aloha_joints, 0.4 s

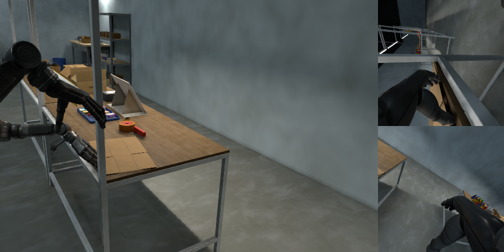R joints 133 67 -83 107 -91 93 -140, 439 -321 1204, 9 0 -100, 100 0 9, 96, tips 15 -12 123, 21 106 124, 4 106 125, -13 107 122, -28 104 102. L joints 6 54 -7 106 83 -45 -92, 492 321 796, 70 6 -71, -12 99 -3, 90, tips 15 6 124, 21 -99 126, 4 -99 125, -13 -100 122, -28 -100 105. Torso joints 243. Base. Camera 439 -1172 1491, 34 88 -32, 94 -34 5
[0.113, 0.942, -0.122, 1.849, 1.445, -0.785, -1.611, 0.94, 0.015, 0.006, 0.124, 0.021, -0.099, 0.126, 0.004, -0.099, 0.125, -0.013, -0.100, 0.122, -0.028, -0.100, 0.105, 2.322, 1.168, -1.453, 1.873, -1.580, 1.629, -2.436, 1.00, 0.015, -0.012, 0.123, 0.021, 0.106, 0.124, 0.004, 0.106, 0.125, -0.013, 0.107, 0.122, -0.028, 0.104, 0.102, 0.243, 0.000, 0.000, 0.000]

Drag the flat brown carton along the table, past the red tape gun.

[0.307, 0.796, -0.255, 1.806, 1.061, -0.798, -1.263, 0.94, 0.015, 0.006, 0.124, 0.021, -0.099, 0.126, 0.004, -0.099, 0.125, -0.013, -0.099, 0.121, -0.027, -0.099, 0.105, 2.322, 1.168, -1.453, 1.872, -1.579, 1.628, -2.437, 1.00, 0.015, -0.012, 0.123, 0.021, 0.106, 0.124, 0.004, 0.106, 0.125, -0.013, 0.107, 0.122, -0.028, 0.104, 0.102, 0.243, 0.000, 0.000, 0.000]
